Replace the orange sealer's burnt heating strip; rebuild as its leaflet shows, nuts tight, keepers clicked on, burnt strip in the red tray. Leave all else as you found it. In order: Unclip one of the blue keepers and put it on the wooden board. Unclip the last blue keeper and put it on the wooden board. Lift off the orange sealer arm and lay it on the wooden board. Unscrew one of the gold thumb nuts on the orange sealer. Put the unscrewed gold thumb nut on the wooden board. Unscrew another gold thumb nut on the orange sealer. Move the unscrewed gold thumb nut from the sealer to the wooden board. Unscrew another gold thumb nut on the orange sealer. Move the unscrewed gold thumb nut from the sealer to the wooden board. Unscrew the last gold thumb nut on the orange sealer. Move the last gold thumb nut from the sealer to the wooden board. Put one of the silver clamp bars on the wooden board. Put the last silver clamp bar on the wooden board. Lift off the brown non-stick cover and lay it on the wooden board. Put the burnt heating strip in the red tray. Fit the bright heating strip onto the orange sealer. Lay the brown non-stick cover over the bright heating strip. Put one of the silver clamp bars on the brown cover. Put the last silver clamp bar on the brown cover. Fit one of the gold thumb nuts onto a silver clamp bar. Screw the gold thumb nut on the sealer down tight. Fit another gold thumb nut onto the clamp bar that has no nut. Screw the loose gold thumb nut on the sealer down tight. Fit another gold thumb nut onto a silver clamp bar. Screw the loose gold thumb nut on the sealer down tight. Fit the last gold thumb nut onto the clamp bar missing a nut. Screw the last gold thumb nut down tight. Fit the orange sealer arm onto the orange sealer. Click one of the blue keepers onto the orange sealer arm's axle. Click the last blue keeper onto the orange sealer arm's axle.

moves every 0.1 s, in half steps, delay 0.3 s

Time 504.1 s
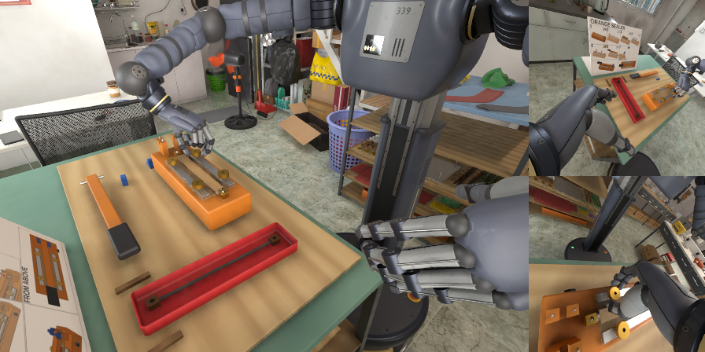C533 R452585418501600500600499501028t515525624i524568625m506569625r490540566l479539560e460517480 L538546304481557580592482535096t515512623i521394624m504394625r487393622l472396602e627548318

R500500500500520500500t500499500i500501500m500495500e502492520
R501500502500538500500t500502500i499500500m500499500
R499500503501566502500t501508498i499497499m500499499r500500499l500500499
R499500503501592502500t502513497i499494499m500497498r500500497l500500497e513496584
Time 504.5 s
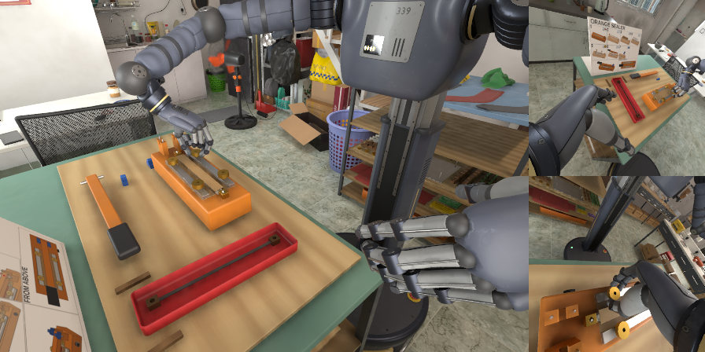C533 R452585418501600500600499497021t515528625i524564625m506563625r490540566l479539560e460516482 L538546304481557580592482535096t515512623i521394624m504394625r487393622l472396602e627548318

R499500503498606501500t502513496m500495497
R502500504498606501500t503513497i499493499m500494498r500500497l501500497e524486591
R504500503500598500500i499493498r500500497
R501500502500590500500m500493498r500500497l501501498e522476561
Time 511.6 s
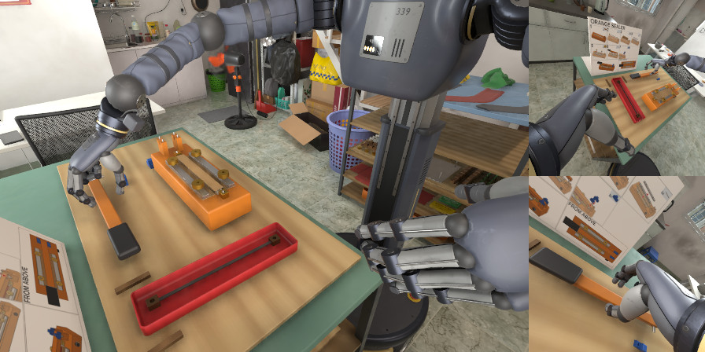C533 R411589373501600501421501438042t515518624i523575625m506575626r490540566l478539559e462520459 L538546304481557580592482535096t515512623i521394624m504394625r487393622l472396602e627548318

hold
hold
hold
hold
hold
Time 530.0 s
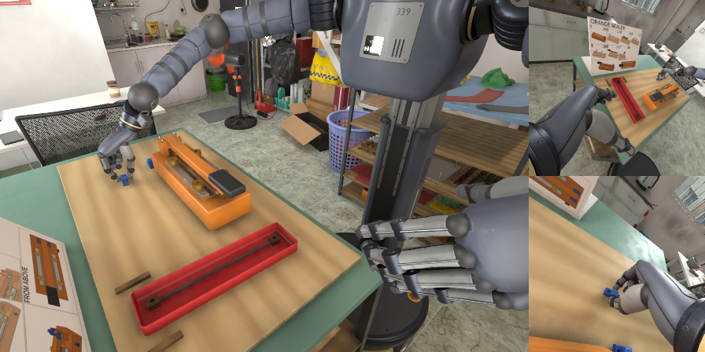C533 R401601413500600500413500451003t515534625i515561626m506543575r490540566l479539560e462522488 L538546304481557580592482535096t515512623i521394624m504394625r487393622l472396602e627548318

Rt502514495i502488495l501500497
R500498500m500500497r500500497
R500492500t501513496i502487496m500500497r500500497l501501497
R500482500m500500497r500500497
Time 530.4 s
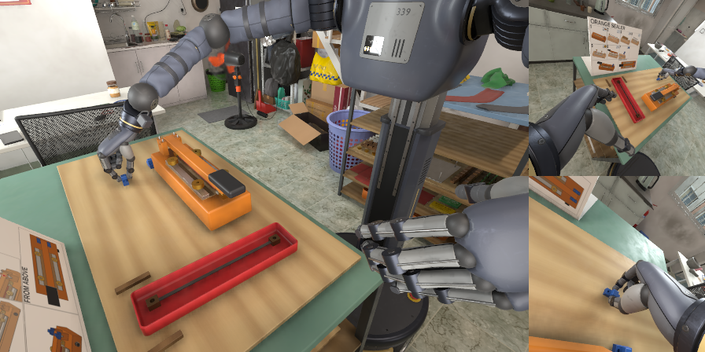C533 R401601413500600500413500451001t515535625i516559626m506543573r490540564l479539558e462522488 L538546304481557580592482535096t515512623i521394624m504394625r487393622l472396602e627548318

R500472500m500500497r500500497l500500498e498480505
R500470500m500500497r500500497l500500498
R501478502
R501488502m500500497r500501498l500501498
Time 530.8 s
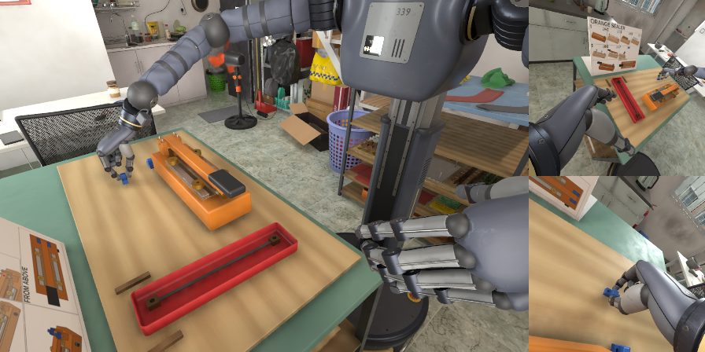C533 R401599413500600500413500451001t515535624i516559626m506544569r490540561l479540555e462519489 L538546304481557580592482535096t515512623i521394624m504394625r487393622l472396602e627548318

hold
Rm500500497r499501498
hold
Rm500501498r499501499l500501499
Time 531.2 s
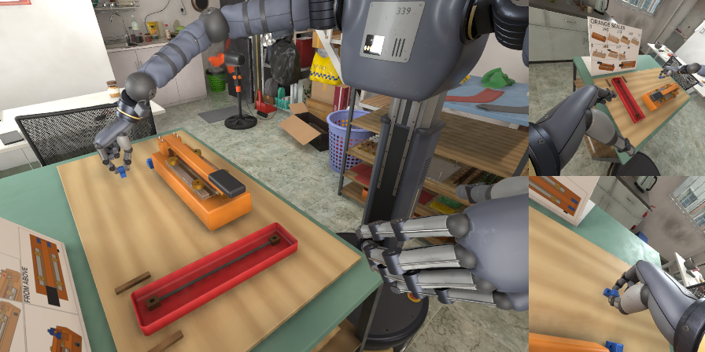C533 R401594414500600500413500451001t515535624i516559626m506544566r491541558l479540552e462518490 L538546304481557580592482535096t515512623i521394624m504394625r487393622l472396602e627548318

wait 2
R503492501r500502499
R506482503
R514458509500498500500
R521434514500496500500
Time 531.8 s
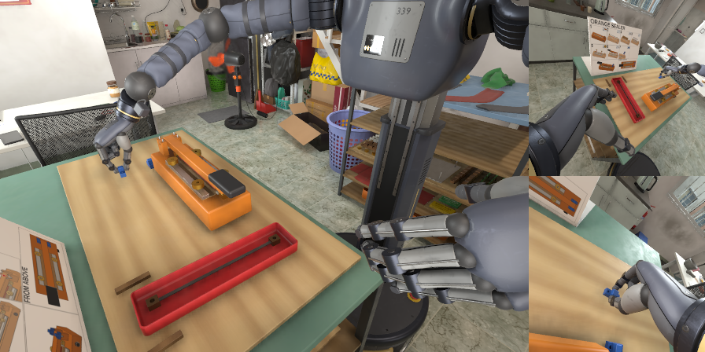C533 R401594414501600500413500451002t515535624i516559626m506545563r490542556l478542551e462518490 L538546304481557580592482535096t515512623i521394624m504394625r487393622l472396602e627548318

R530416518500494500500
R542412523502494499500
R560434531502492499500e518468563
R575464541502490499500
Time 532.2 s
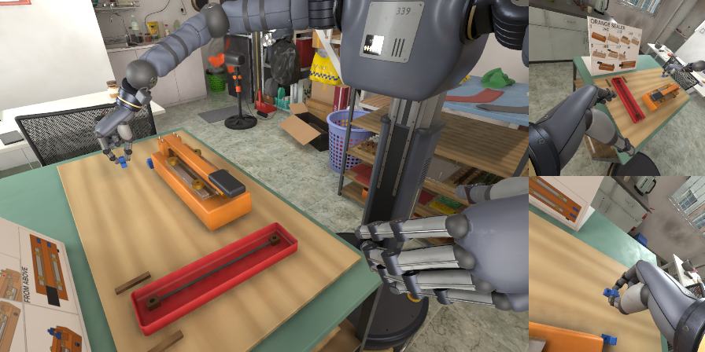C533 R404583416500600500414500449002t515535624i516559626m506545563r490543556l478542551e463512498 L538546304481557580592482535096t515512623i521394624m504394625r487393622l472396602e627548318

R576492543502490499500
R566508537502490499500
R546512525
R525508512
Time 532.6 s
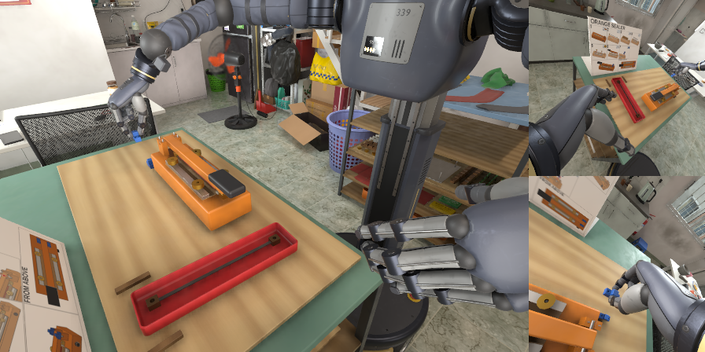C533 R418571423500600500417500444002t515535624i516559626m506545563r490543556l478542551e468508513 L538546304481557580592482535096t515512623i521394624m504394625r487393622l472396602e627549318

R508504502500498500500
hold
R501500502
hold
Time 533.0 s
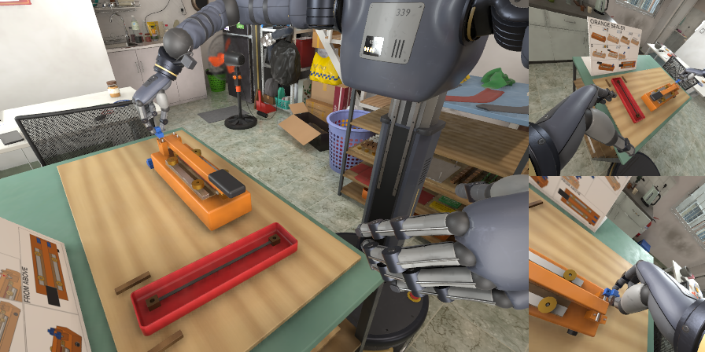C533 R427573428500600501419500441002t515535624i516559626m506545563r490543556l478542551e471509518 L538546304481557580592482535096t515512623i521394624m504394625r487393622l472396602e627549318

hold
hold
hold
R500502500499500498500
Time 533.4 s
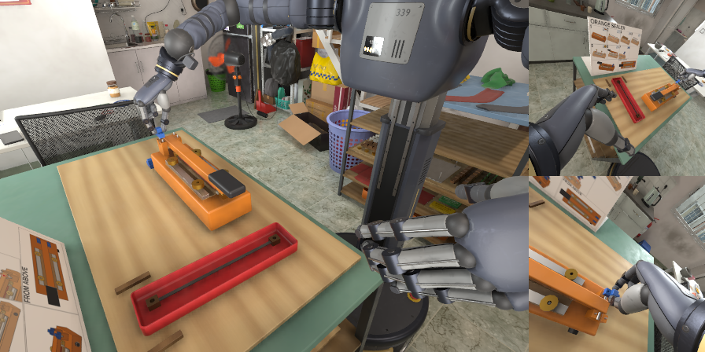C533 R427573428499600501420500440002t515535624i516559626m506545563r490543556l478542551e471509518 L538546304481557580592482535096t515512623i521394624m504394625r487393622l472396602e627549318

R501504502
R501506502
R500510500500498500500
R500510500
R500506500
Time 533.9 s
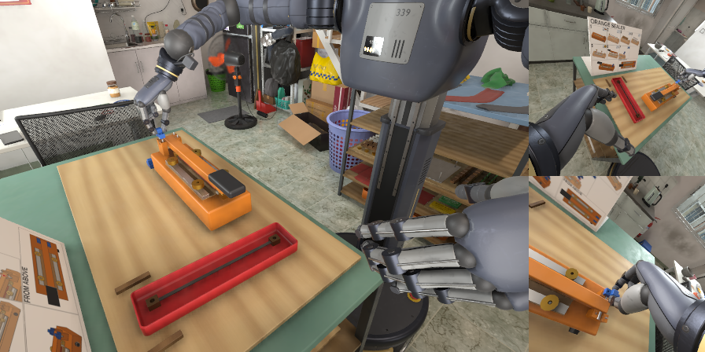C533 R427574428500600501420501440002t515535624i516559626m506545563r490543556l478542551e471509518 L538546304481557580592482535096t515512623i521394624m504394625r487393622l472396602e627549318

hold
hold
hold
hold
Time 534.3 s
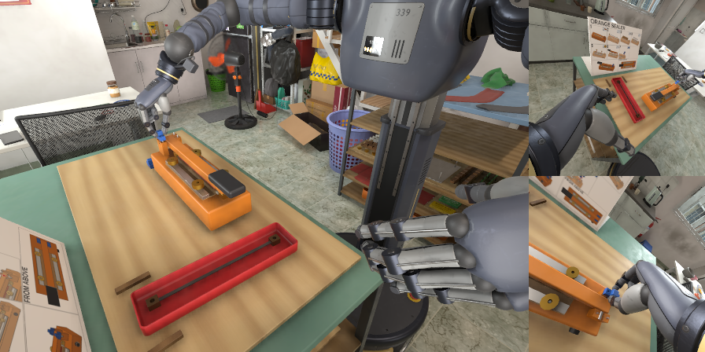C533 R427575428500600501420501439002t515535624i516559626m506545563r490543556l478542551e471509518 L538546304481557580592482535096t515512623i521394624m504394625r487393622l472396602e627549318

Rt503513496
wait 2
Rt503522492i504479491m500500501r500499501l500500501
Rt504533484i506468483
R502504499t504535483i504465480
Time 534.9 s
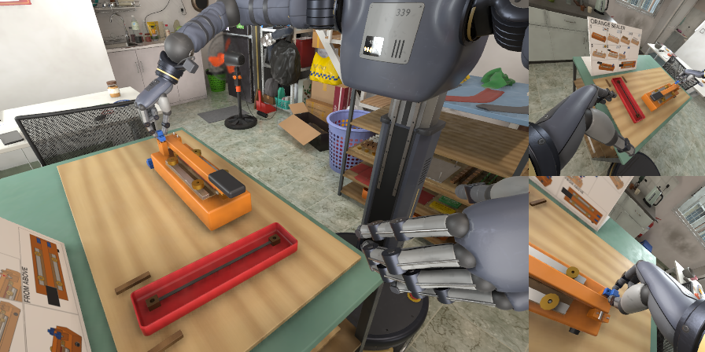C533 R427575428500600501420501439002t516535624i516559626m506545563r490543556l478542551e471509518 L538546304481557580592482535096t515512623i521394624m504394625r487393622l472396602e627549318

R504510498i501465479m500500499r500501500l501500499
R501514502t505535482i505465480r500501499
R501516502t507535482i507466481
R501522502
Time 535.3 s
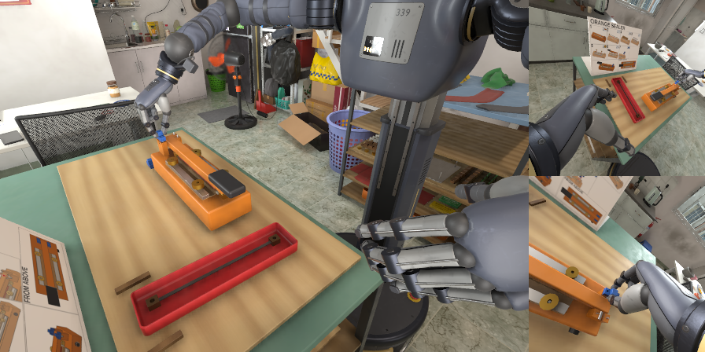C533 R427576428500600500420500440000t515536624i517558626m506545564r490542557l478542552e471510518 L538546304481557580592482535096t515512623i521394624m504394625r487393622l472396602e627549318

R499528503
R499530503
Rt506535482
hold
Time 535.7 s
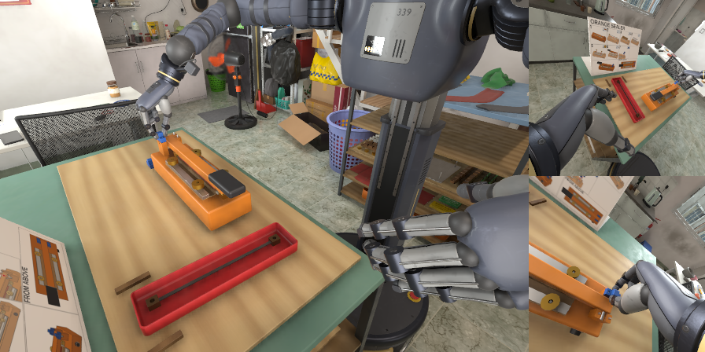C533 R427577428499600500420499440000t514536624i516558625m506545563r490543556l478542551e471510517 L539546304481557580592482535096t515512623i521394624m504394625r487393622l472396602e627549318

hold
R499522503
R499516503
R499508503
R499502503
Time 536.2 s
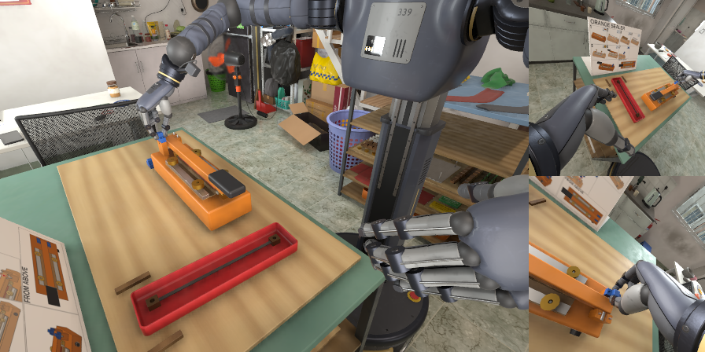C533 R427577428499600499420499440000t513536624i516558625m506545563r490543556l478542551e471510518 L539546304481557580592482535096t515512623i521394624m504394625r487393622l472396602e627549318

R501498502
R501496502
hold
R501496502
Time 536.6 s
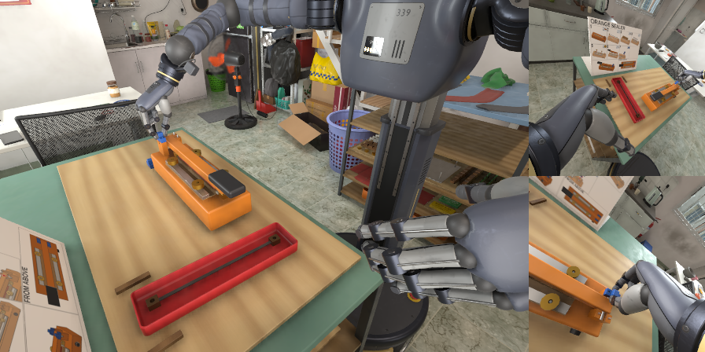C533 R427577428500600500420500439001t514536624i516558625m506545563r490543556l478542551e471510518 L538546304481557580592482535096t515512623i521394624m504394625r487393622l472396602e627549318

hold
hold
R501498502
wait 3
Rt503523491i504478490
Rt501504499i501496499
Rt500499500i499501500
Rt500498500i499502500
Rt500497499i499502499
R500500500t500493499i499505499m500500502r500499501l500499501
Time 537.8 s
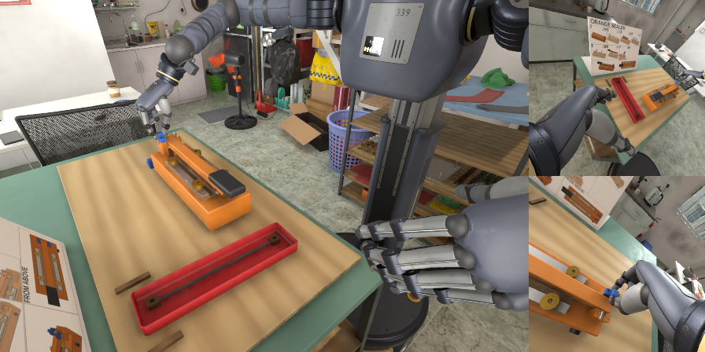C533 R427576428500600500420500440003t514534624i516560626m506545563r490543556l478542551e471510518 L538546304481557580592482535096t515512623i521394624m504394625r487393622l472396602e627549318

Rt500494500i499507499m500501504r500500503
Ri499504500m500499507r500499504l500498505
Rt501499501m500499504r500497504
Rm500498505r500498505
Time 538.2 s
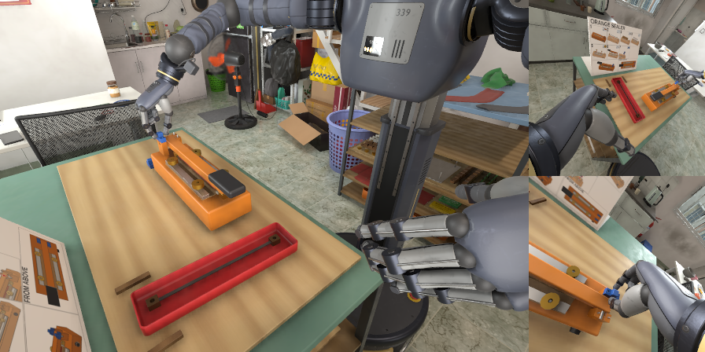C533 R427576428500600501420501440011t514529624i515565625m506545565r490542557l478541552e471510518 L538546304481557580592482535096t515512623i521394624m504394625r487393622l472396602e627549318

Ri500499500m500499504r500500504l501499503
Rr500500504
Rm500500502r500500502
R500498500m500501502r500500502l500500502
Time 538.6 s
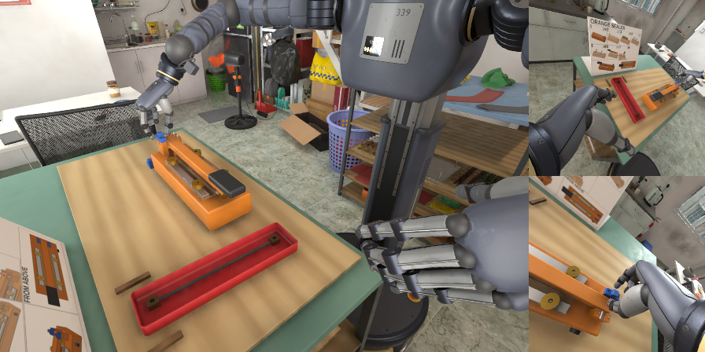C533 R427576428500600501420501440012t515527624i515567625m506543571r490540563l478539556e471510518 L538546304481557580592482535096t515512623i521394624m504394625r487393622l472396602e627549318

R501490502r500500501
R496480505
R481468510
R462474518
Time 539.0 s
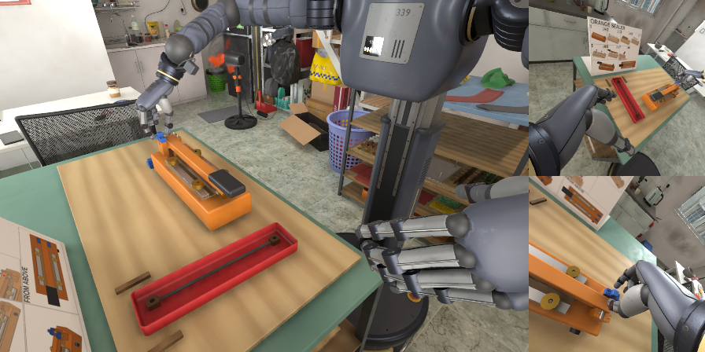C533 R427575428500600501420501439012t515527624i515567625m506543574r490540566l479538559e471510518 L538546304481557580592482535096t515512623i521394624m504394625r487393622l472396602e627549318

R445502525500498500500
R440536528498496501500
R455570522
R472586515500498500500
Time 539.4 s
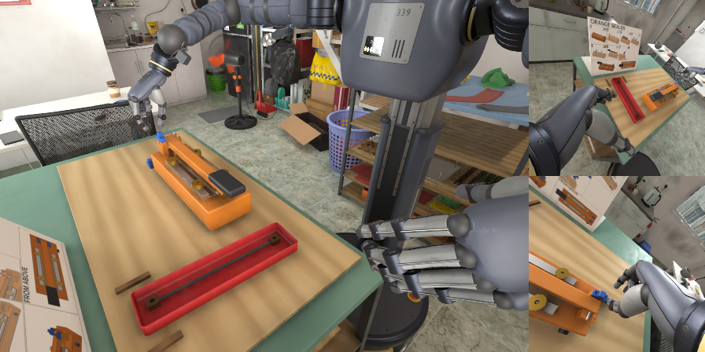C533 R419572432500600500421501439012t515527625i515567625m506544574r490540566l478539559e472509519 L538546304481557580592482535096t515512623i521394624m504394625r487393622l472396602e627549318

R482580510
R489560506
R493536504
R496518502
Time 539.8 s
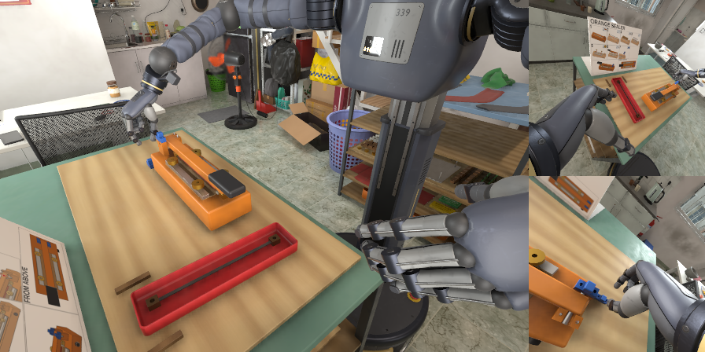C533 R412588435501600500422501438012t515528624i515567625m506544574r490540566l478539559e470514516 L538546304481557580592482535096t515512623i521394624m504394625r487393622l472396602e627549318

hold
hold
hold
hold
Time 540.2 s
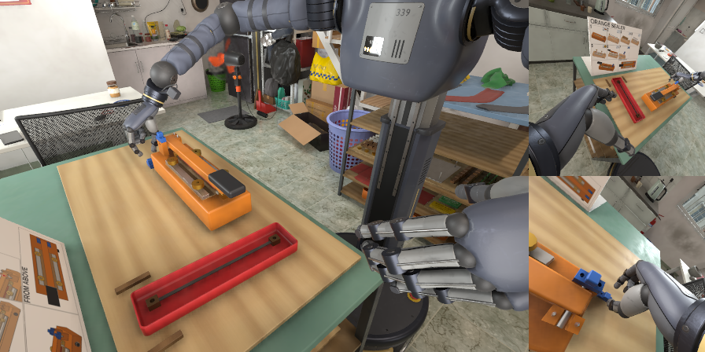C533 R411594436500600500422500438012t515528624i515567625m506544574r490540566l478539559e469515514 L538546304481557580592482535096t515512623i521394624m504394625r487393622l472396602e627549318

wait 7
R500504500e499496498
R500510500500502500500e498496496
R501516497498504501500
R502524499500504500500
R500526500500504500500
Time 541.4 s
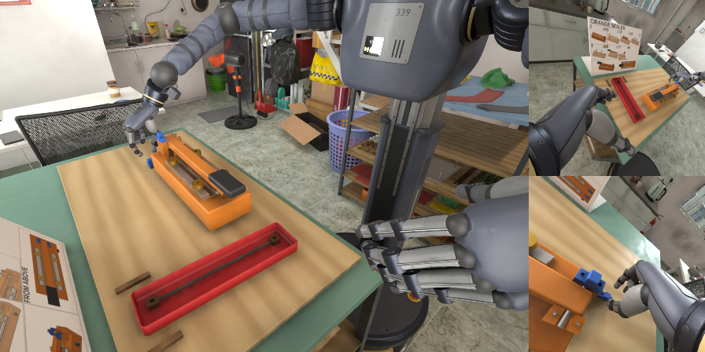C533 R411594436500600500422500438012t515528624i515567625m506544574r490540566l478539559e469515514 L538546304481557580592482535096t515512623i521394624m504394625r487393622l472396602e627549318

R500524500
R500518500
R500510500
R500504500
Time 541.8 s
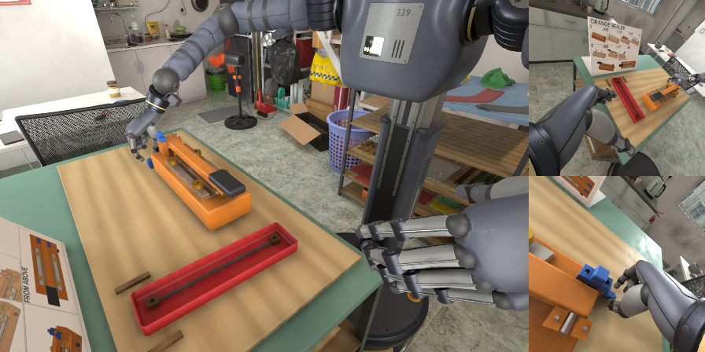C533 R411599436500600500420500440012t515528624i515567625m506544574r490540566l478539559e469517512 L538546304481557580592482535096t515512623i521394624m504394625r487393622l472396602e627549318

hold
hold
Rt500505500i500497500
Ri500496500
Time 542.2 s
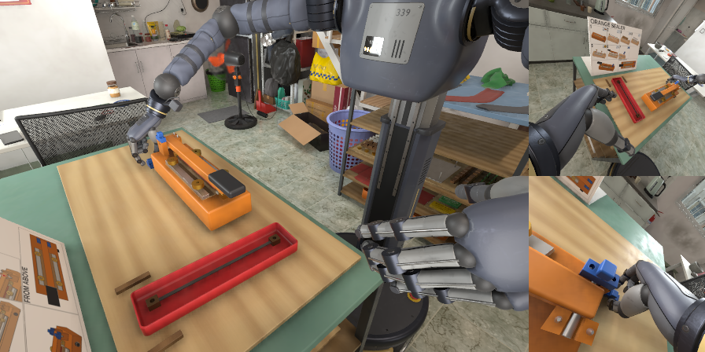C533 R411601436500600500420500440012t515528624i515567625m506544574r490540566l478539559e468518512 L538546304481557580592482535096t515512623i521394624m504394625r487393622l472396602e627549318

Rt500505500i500496500
Rt500505500i501496500
Rt500505500i501496500
Rt500505500i500496500
Rt500502499i500498499
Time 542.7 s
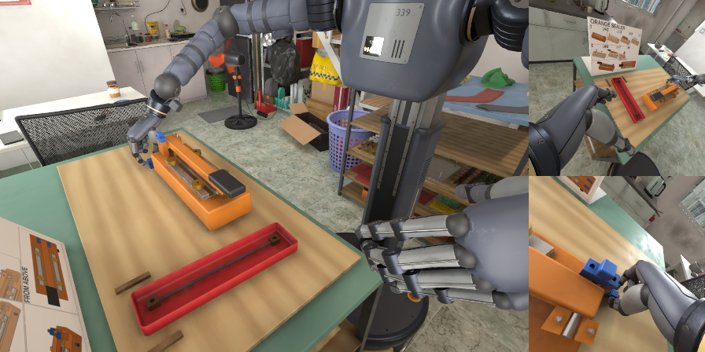C533 R411601436500600500420500440005t515533625i515563625m506544574r490540566l478539559e468518512 L538546304481557580592482535096t515512623i521394624m504394625r487393622l472396602e627549318

Rt501506498i501494498m500500499r500500499l500501499
Rt501510496i502490496m500500497r500500497l501500497
Rt501512496i502489497l501501497
Rm500500497r500500497
